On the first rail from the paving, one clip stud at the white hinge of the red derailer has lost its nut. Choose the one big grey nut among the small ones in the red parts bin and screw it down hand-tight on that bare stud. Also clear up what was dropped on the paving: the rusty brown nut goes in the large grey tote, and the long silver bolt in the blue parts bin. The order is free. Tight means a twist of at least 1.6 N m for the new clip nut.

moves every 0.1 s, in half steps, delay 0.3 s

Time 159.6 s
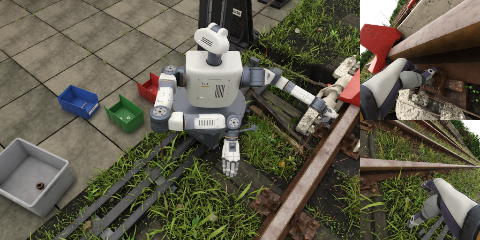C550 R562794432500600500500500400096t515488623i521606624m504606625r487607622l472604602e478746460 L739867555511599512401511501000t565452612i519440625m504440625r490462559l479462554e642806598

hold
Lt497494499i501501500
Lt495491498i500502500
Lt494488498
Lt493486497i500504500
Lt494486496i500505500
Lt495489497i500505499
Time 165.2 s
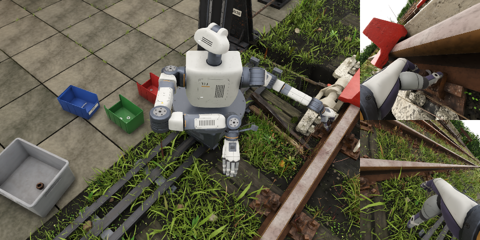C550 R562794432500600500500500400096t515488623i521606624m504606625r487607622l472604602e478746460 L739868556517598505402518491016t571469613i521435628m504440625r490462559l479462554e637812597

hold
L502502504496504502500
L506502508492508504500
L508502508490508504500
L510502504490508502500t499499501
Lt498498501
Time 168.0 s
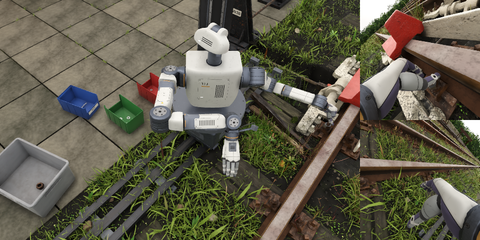C550 R562794432500600500500500400096t515488623i521606624m504606625r487607622l472604602e478746460 L737855554515599495410511458014t566467614i521435627m504440625r490462559l479462554e637817591

L500502494498462500500t490507499r500499501
L500500494498462500500t493502499l500500502
L502500494498462500500
L502502494498462498500
L502502494498462498500
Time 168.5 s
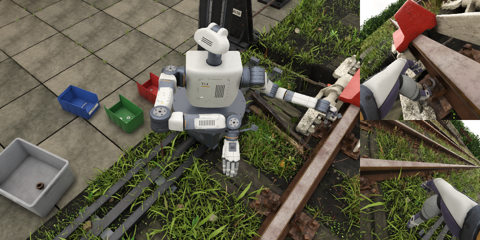C550 R562794432500600500500500400096t515488623i521606624m504606625r487607622l472604602e478746460 L737856552517599497428510431059t519491625i524416625m506416626r490460566l479461559e641822580

L502502494498462500500e524502459
L502500494498462500500
L500500494498462500500
L500500494496462498500
L502500494496462498500
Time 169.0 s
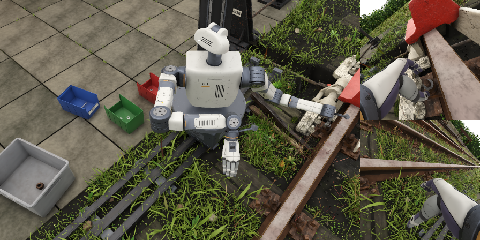C550 R562794432500600500500500400096t515488623i521606624m504606625r487607622l472604602e478746460 L737856551518598501455509411060t515491624i524416625m506416626r490460567l478461560e647824569

L502502494498464500500
L502502494498466500500
L502500496498470500500
L502500496498476500500
L500500498498486500500
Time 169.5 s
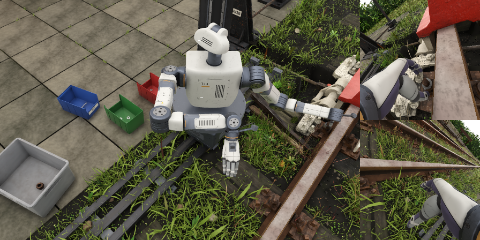C550 R562794432500600500500500400096t515488623i521606624m504606625r487607622l472604602e478746460 L738856549518598504487506401060t515491624i524416625m506416626r490460567l478461560e652823557

L500500500500494500500
L500500500
hold
hold
L500518500
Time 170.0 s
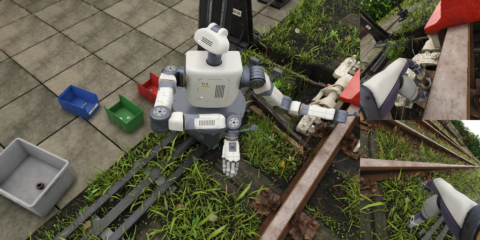C550 R562794432500600500500500400096t515488623i521606624m504606625r487607622l472604602e478746460 L738856549517598506503505400060t515491624i524416625m506416626r490460567l478461560e654822553

L500538500
L500548500e494506500
L500542500e496504500
L500532500
L500522500
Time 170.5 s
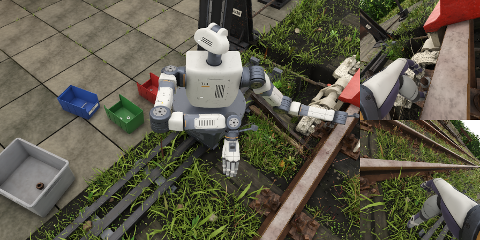C550 R562794432500600500500500400096t515488623i521606624m504606625r487607622l472604602e478746460 L738861549517598506503505400060t515491624i524416625m506416626r490460567l478461560e653823553

L500510500
hold
hold
L500500500
hold
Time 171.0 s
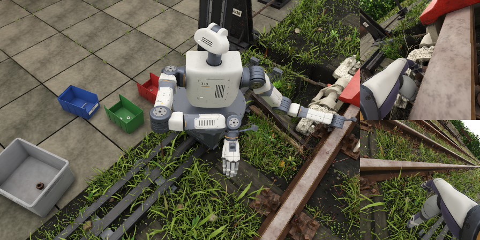C550 R562794432500600500500500400096t515488623i521606624m504606625r487607622l472604602e478746460 L738867549517598506502505400060t515491624i524416625m506416626r490460567l478461560e653823552

Lt500487500i500512500m500512500
hold
Lt500488500i500512500m500513500
Lt500490500i500512500m500513500
Lt500491500i500499500m500503500
Lt500499500i499502500m500502499
Lt501485495i498510497m499510495r500500498l501499499
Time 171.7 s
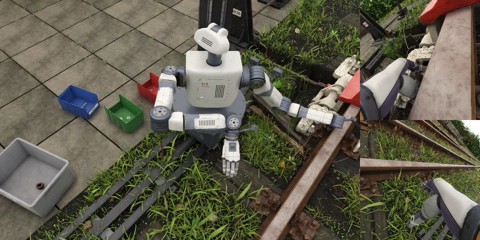C550 R562794432500600500500500400096t515488623i521606624m504606625r487607622l472604602e478746460 L738867549517598506503505400033t515477625i524428626m506430626r490460567l478461560e653823552

Lt503471489i498520495m499519493r500500497l501500497
Lt503469488i498520494m499519493l501500497
Lt504465486i497522493m500519492r500500497l501500497
Lt505462483i497523492m500521491r500500497l501500497
Lt505460481i497525492
Lr500500497l500500498
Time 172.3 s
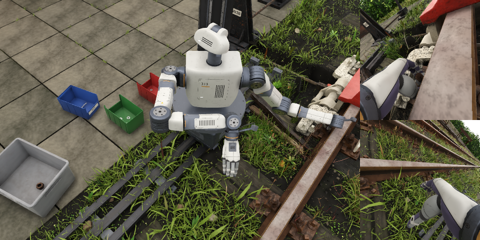C550 R562794432500600500500500400096t515488623i521606624m504606625r487607622l472604602e478746460 L738867549517598506503506400028t515474624i524429625m505432625r490460563l479461556e653823552

Ll500500498
Lm500522490r499500497
hold
Lr500499498l500499499
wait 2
Lr499499499l500499499
hold
L502500500498504498500
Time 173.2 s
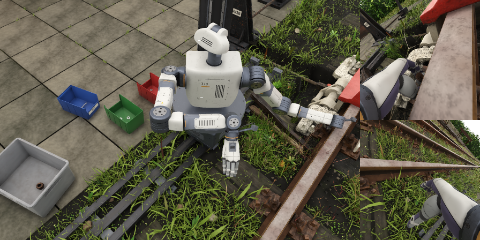C550 R562794432500600500500500400096t515488623i521606624m504606625r487607622l472604602e478746460 L737867549517598506503506400028t516474624i525429626m506432625r490459557l479459551e653823552

L500500500500516498500i496525491r500499499l500499500
L498500500500528500500
L498500500500536500500
L498500502500538500500m499520491r500499499
L498502502500540500500
L496502504500540500500t497460481m500518492
L496502504502538500500
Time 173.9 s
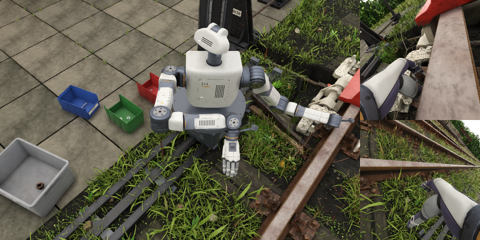C550 R562794432500600500500500400096t515488623i521606624m504606625r487607622l472604602e478746460 L737867549517598503485506401028t521474624i525429625m506433625r490458556l478458551e648826559

L496502506502540502500t494460481i497526491m500514494e480496551
L498500506504540502500
L498502508504540502500t490460481m500511495
L498502508506538502500i498527491m501507497
L498502510506538502500t486460481m501505498
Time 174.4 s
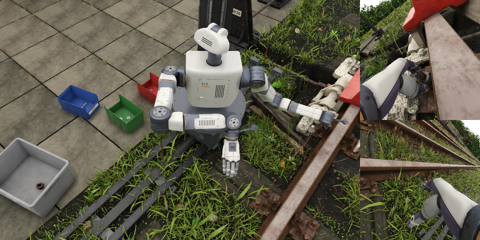C550 R562794432500600500500500400096t515488623i521606624m504606625r487607622l472604602e478746460 L736868550517599499453507412025t526474624i523428625m506439623r490457556l478458551e642826571

L500502510506540502500m500502499
L502502506506540500500t499466484i497530490m499512495
L502502500504540500500t508484492i497524492m499517492e490478544
L500502498504538500500t508488495
L500502496504540500500t508486493i498521492m499521489
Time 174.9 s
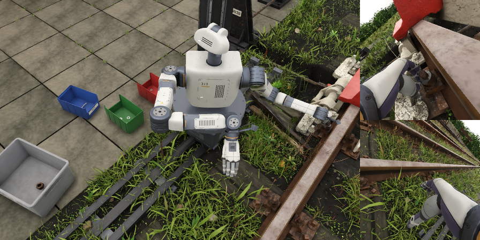C550 R562794432500600500500500400096t515488623i521606624m504606625r487607622l472604602e478746460 L736868554515599500428511431000t511447613i523436624m506440623r490457556l478458551e638823582

L500502492504536498500t506487493i497521492m502518491
L502502490502524498500t505488493i498522491
Lt505487493i500525490m500512494
Lt505486492m500512493
Lt500516511i505504500m502497505r500503510l501503509
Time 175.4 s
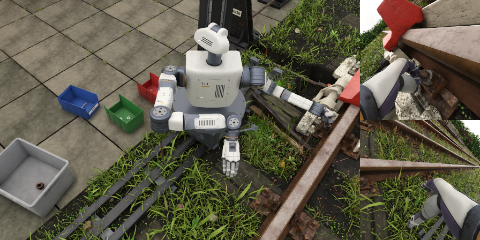C550 R562794432500600500500500400096t515488623i521606624m504606625r487607622l472604602e478746460 L736868555516599500411515457000t515442613i517439625m505451621r490457556l478458551e636818591

Li500498500m501497504
Lt498514509m501499503
Lt500504502i498510497m500504498r500500502l500500501
L500502500500500500500t502490492i497520493m499511492r500499498l500500498
Lt504477481i495527488m498518486r500500497l501500497
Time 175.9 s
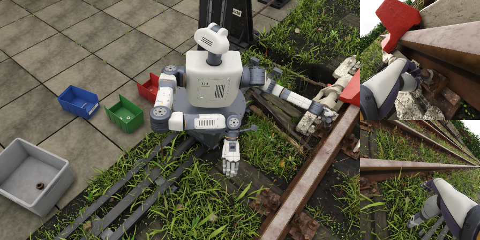C550 R562794432500600500500500400096t515488623i521606624m504606625r487607622l472604602e478746460 L736868556517599501410515458000t517444619i524438626m506450625r490460565l479461559e636818591

Lt504477482m498516488r500500497
Lt503477484i494524489m498514491r500500497l501499497
Lm499508496r500500497
Ll500500498
L500486494t503487491i496516493m500501499
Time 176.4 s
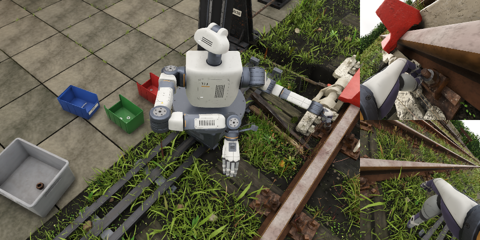C550 R562794432500600500500500400096t515488623i521606624m504606625r487607622l472604602e478746460 L736868556517599501411515458000t517443617i525442625m505458618r490460562l479461557e636818591

L500468494t499514504i499497499m501483505r500500502l500500502
L500450492498496500500t499537508i501482500m502463507r500501503l500500504
L502446492498492500500t498543507i501477500m501463507r500499504
L502460494498482500500t497538504i500479500r500499504
L502480494498474500500m499488500r500500502l500500502
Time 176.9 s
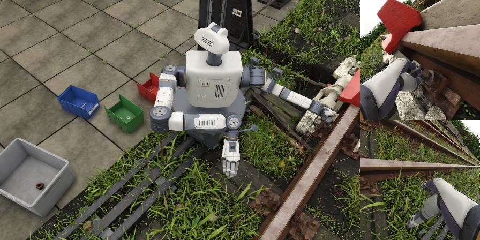C550 R562794432500600500500500400096t515488623i521606624m504606625r487607622l472604602e478746460 L736864556516599501411515458000t518446618i524439625m506454619r490460561l479461556e636817592

L502494494496470500500r500500502
L502498496496470500500m500496500e517510469
L502498496496468500500
L502500494496468500500
L502500492496468498500
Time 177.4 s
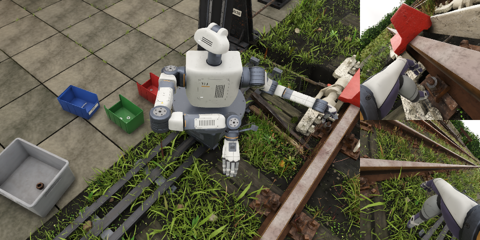C550 R562794432500600500500500400096t515488623i521606624m504606625r487607622l472604602e478746460 L736857554517599501420514441059t515490624i524416625m506417625r490460566l478461560e640819586

L502498492498470498500
L502500494496470500500
L502500494496470500500
L502500494496468500500
L502500492496468500500e523500465
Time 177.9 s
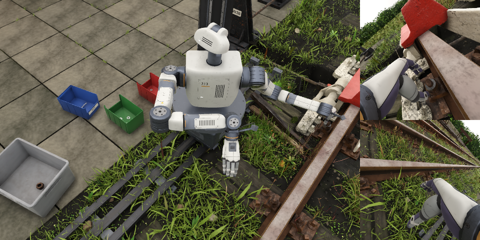C550 R562794432500600500500500400096t515488623i521606624m504606625r487607622l472604602e478745460 L737857553517599502440512421060t515491624i524416625m506416625r490460566l478461560e644822576

L502498492496470500500
L502500494496470500500
L502500492496470500500
L502500492496470500500
L502498494498472500500
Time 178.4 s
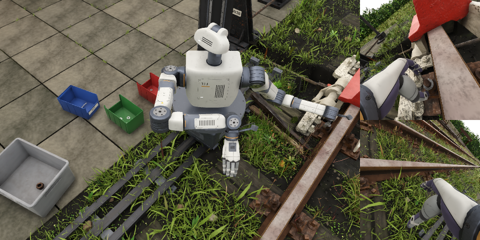C550 R562794432500600500500500400096t515488623i521606624m504606625r487607622l472604602e478746460 L737857551516599503464509407060t515491624i524416625m506416625r490460566l478461560e649822567

L502500496498476500500
L502500496498480500500
L502500496498484500500
L500502498498490500500
hold
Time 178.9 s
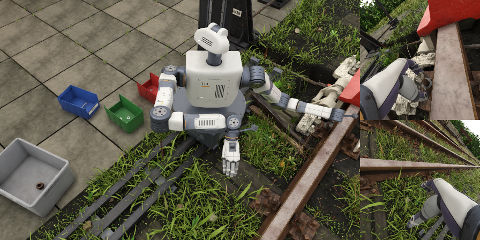C550 R562794432500600500500500400096t515488623i521606624m504606625r487607622l472604602e478746460 L738857549516599504488506401060t515491624i524416625m506416625r490460566l478461560e653822558

L500502500
hold
hold
L500518500
L500534500
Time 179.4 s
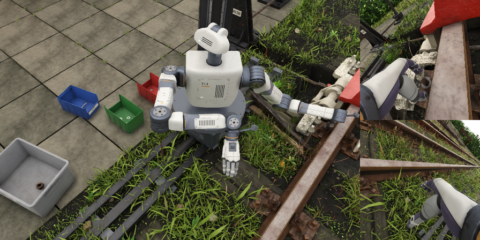C550 R562794432500600500500500400096t515488623i521606624m504606625r487607622l472604602e478746460 L738857549515599504494505400060t515491624i524416625m506416625r490460566l478461560e654821557

L500544500
L500538500
L500532500
L498520500
L500508500
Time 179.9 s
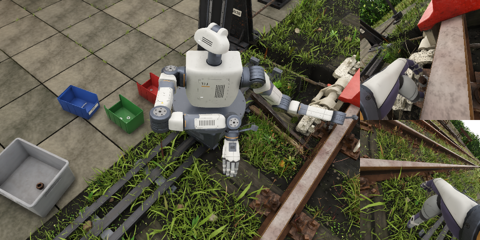C550 R562794432500600500500500400096t515488623i521606624m504606625r487607622l472604602e478746460 L738863549515599504494505400060t515491624i524416625m506416625r490460566l478461560e653823555

hold
L500500500
hold
hold
Lt500494500i500505500m500505500
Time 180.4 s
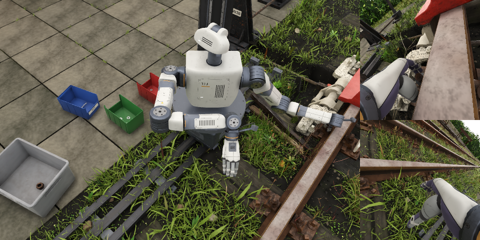C550 R562794432500600500500500400096t515488623i521606624m504606625r487607622l472604602e478746460 L738867549516599504494505400060t515491624i524416625m506416625r490460566l478461560e652823555

hold
Lt500494500i500505500m500505500
Lt500496500i500505500m500505500
Lt500496500i500505500m500505500
Lt500496500i500505500m500505500
Lt500496500i500505500m500505500
Lt500496500i500505500m500505500
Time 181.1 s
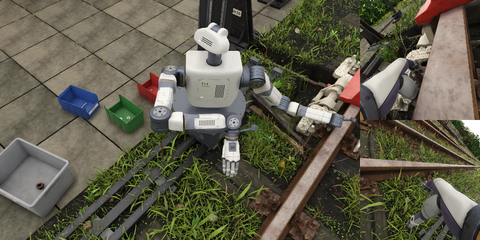C550 R562794432500600500500500400096t515488623i521606624m504606625r487607622l472604602e478746460 L738867549515599504494505400046t515484624i524423625m506423625r490460566l478461560e652823555

Lt500496500i500499500m500501500
Lt500496500i500499500
Lt500496500
Lt500496500
Lt500496500
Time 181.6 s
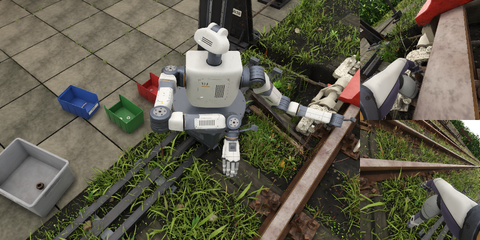C550 R562794432500600500500500400096t515488623i521606624m504606625r487607622l472604602e478746460 L738867549515599504494505400035t515477624i524426625m506427626r490460566l478461560e652823555

Lt501489497i499507499m500507498r500500499l501500499
Lt502477493i498513498m500513496r500500497l501500497
Lt503469488i498517496m499517494
Lr500500497l501500497
Lt504467487i498518495m500517494r500500497l501500497
Lt504464484i498521494m501518493
Lt505460481i497523493m501520492r500500497l500500498
Lt505458479i497524492m500521491l500500498
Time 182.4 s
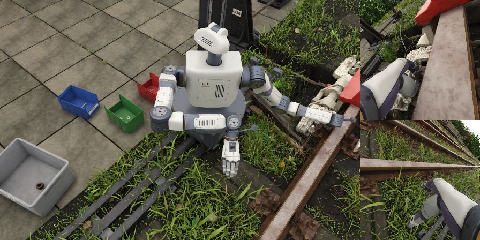C550 R562794432500600500500500400096t515488623i521606624m504606625r487607622l472604602e478746460 L738867549515599504494505400029t515473624i524428625m505430625r490460563l479461556e652823555

Lr499500497l500500498
Ll500499498
hold
Lr500499499
Ll500499499
hold
Lr500499499l500499499
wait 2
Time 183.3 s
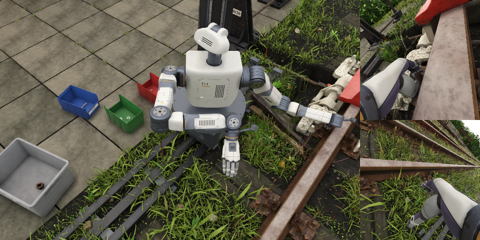C550 R562794432500600500500500400096t515488623i521606624m504606625r487607622l472604602e478746460 L737867549515599504494505400028t515472624i525428625m505431625r490458556l478459551e652823555

Lm501520491r500498499
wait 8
L504500502502516498500t503459480m500520492
L504500504502530498500e486504539
L504500504502538498500
L504500504500538498500
L506500504500538498500t498458479m501517493
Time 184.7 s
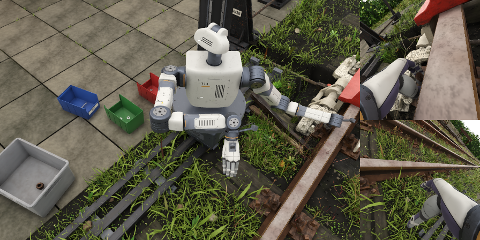C550 R562794432500600500500500400096t515488623i521606624m504606625r487607622l472604602e478746460 L737867549515599503486505401028t518473624i524428625m505432625r490457556l478459551e651824558

L506500504502540500500
L504500504502540500500
L504500504502540500500t492457479m502513494
L502502506504540498500
L502502506504538498500t488457478m502510495e484488547
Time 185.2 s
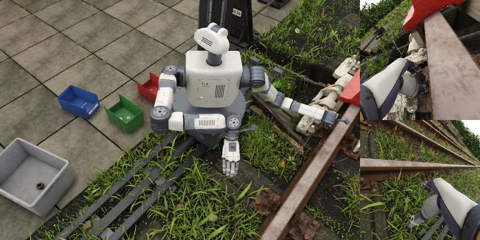C550 R562794432500600500500500400096t515488623i521606624m504606625r487607622l472604602e478746460 L736867550514599500456506410026t525474624i523428625m504436624r490457556l478459551e645825568

L504500504502526500500t486456478
L506500502502514500500t484456478m501507496
hold
hold
L514498495
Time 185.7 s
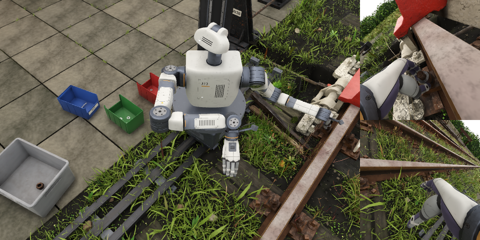C550 R562794432500600500500500400096t515488623i521606624m504606625r487607622l472604602e478745460 L736868551514599499439508421026t528474624i522428625m505439623r490457556l478459551e642823576

L522498489
L527496483t494456479i500523493m501512493
L533494477
L537494472
L541492470
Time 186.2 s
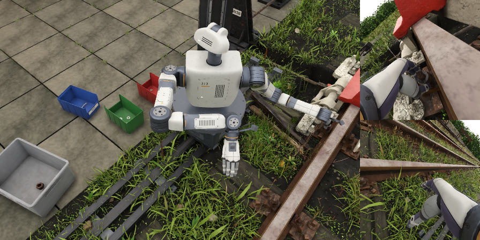C550 R562794432500600500500500400096t515488623i521606624m504606625r487607622l472604602e478745460 L736868551512599500439508421026t527475624i522428625m504440623r490457556l478459551e643823575

L500502500500500500500 B500500500
hold
hold
Li497525492m500507496
hold
